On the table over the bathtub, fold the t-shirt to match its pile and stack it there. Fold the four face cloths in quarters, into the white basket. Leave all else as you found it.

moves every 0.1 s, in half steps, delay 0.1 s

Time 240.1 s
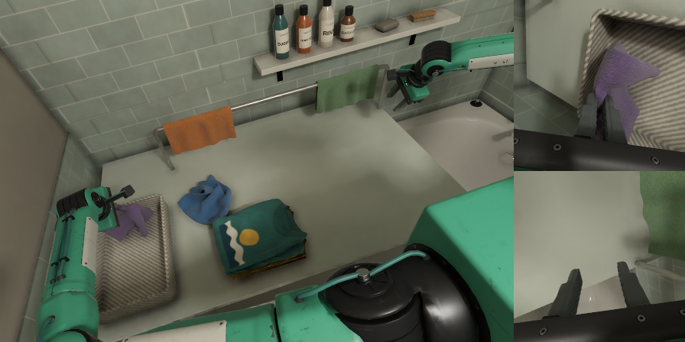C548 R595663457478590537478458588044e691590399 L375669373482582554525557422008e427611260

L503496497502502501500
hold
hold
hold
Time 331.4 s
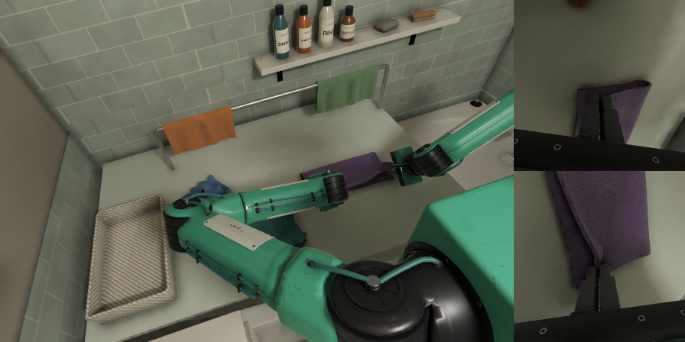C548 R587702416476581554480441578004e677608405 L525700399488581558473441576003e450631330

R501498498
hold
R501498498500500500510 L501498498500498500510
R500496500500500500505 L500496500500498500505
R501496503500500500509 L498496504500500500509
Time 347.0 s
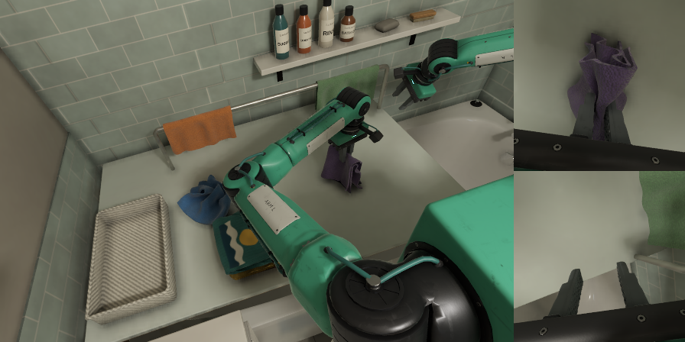C548 R601663459478590537477459588043e691583397 L549677416500600500415500447012e479633355

L477462483500464500500
L477470483499464502500
L478474481500462500500
L478476481500462500500e477482492
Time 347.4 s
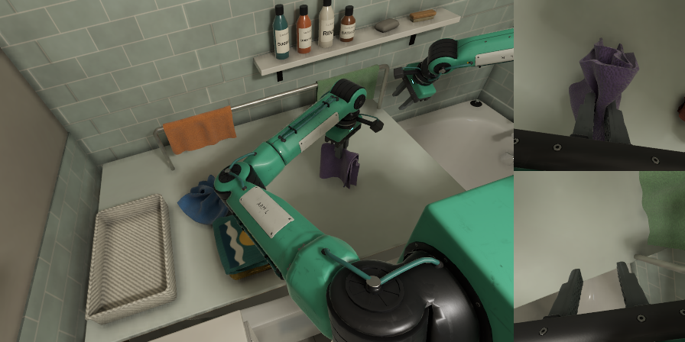C548 R601663459478590537477459588043e692583397 L544670412500600501433500426012e474632353

L476478480500464500500e471468491
L474478479500464500500e474476490
L473484477498464499500
L475488478500464500500
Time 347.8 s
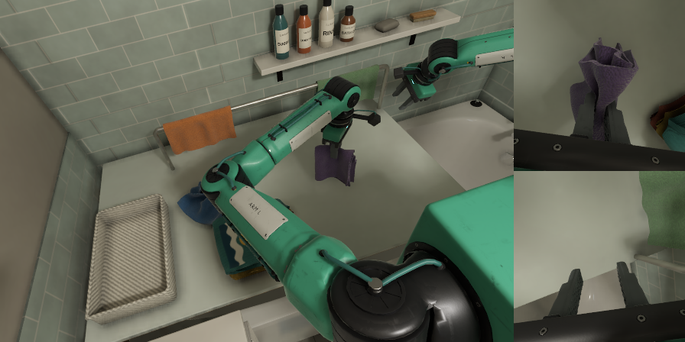C548 R601663459478590537477459588043e692583397 L539666408500600500455500411012e468628350

L480492482500470500500
L484496486500480500500
R499498497 L493498492500490500500
L498498495499496502500
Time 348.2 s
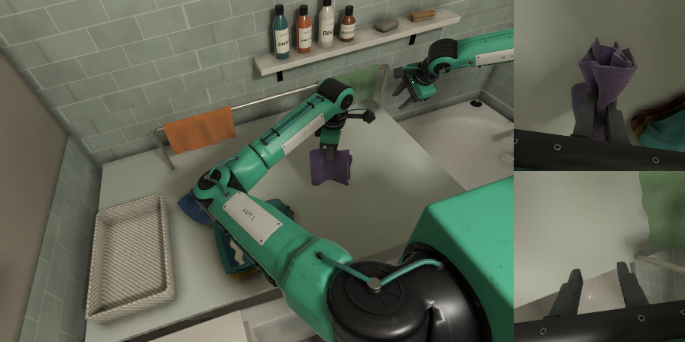C548 R600663459478590537477459588043e692583397 L536665406500600500469500405012e465629348

hold
L501498498500498500500
hold
hold
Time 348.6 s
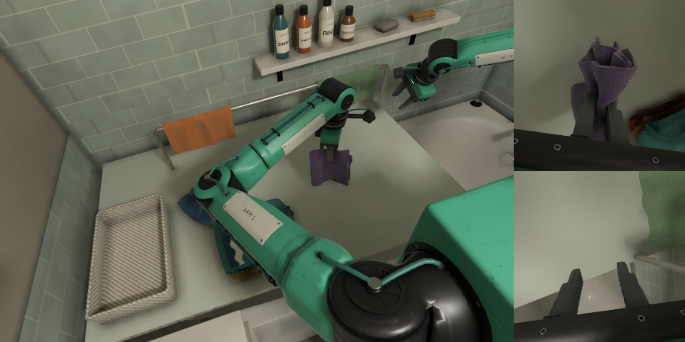C548 R601663459478590537477459588043e691583397 L536665406499600500469500405012e466629348

hold
hold
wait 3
L477492492500494500500e479482488
L455486484500490500500e460462477
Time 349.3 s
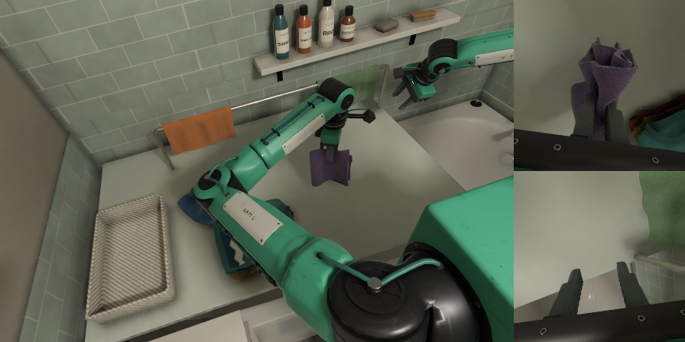C548 R601663459478590537477459588043e691583397 L533664405499600500471500404012e464627347

L429478476501486498500e446466460
L416474472501482498500
L408472471500480500500
L407474473499482502500
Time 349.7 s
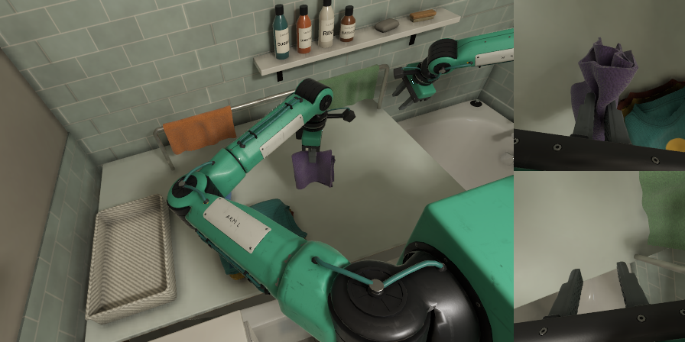C548 R600663459478590537477459588043e691583397 L517660401500600501482501402012e451622336

L409478474500482500500
L409480474500480500500
L407482473498480499500
L406484474498482499500e463482441
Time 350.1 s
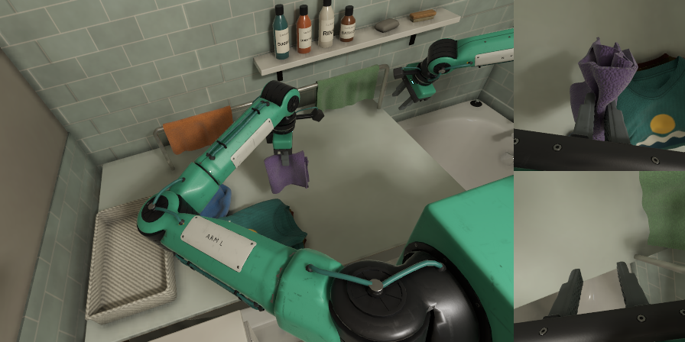C548 R600663459478590537477459588043e691583397 L495655395501600500496500400012e441619323

L406488474500482500500
L408490475502482501500
L408494475502486501500
L408496475504488502500
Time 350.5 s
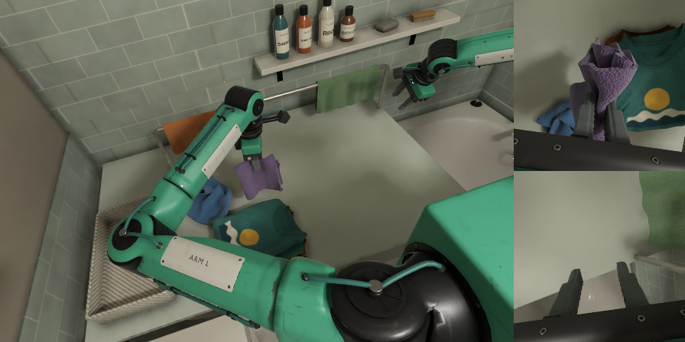C548 R600663459478590537477459588043e691583397 L474654390501600501507501400012e434616309

L405498476504490502500
L405496476504490502500
L406496479504490502500e485482451
L406496479504490502500e489486457
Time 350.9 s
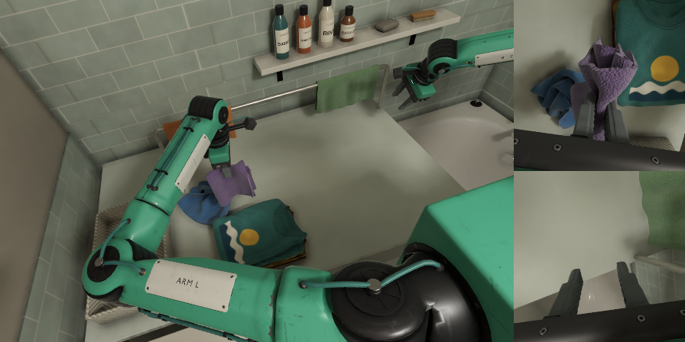C548 R600663459478590537477459588043e691583397 L456654386500600503513503401012e430614296

L406496479504490502500e492492461
L405498481504488502500e494492466
L405496481504488502500
L405496481504490502500
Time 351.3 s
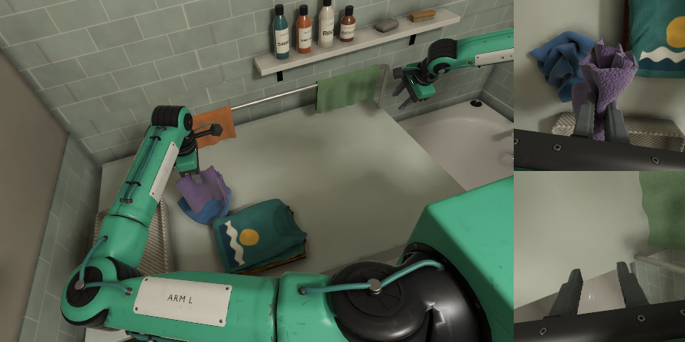C548 R600663459478590537477459588043e691583398 L432653382499600506521506402012e428612287

L405498483504490502500
L406498483504490502500
L406498483507490503500
L406498483509492504500
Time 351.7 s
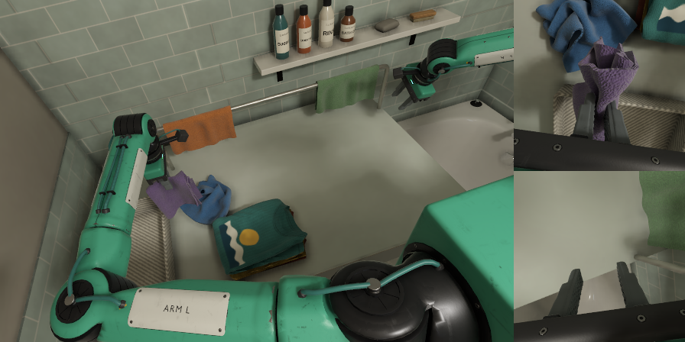C548 R600663459478590537477459588043e691583398 L414653379498600509526509404012e427611282

L406502483511494505500
L406504485511496505500
L407508488513496506500
L409512491514496504500
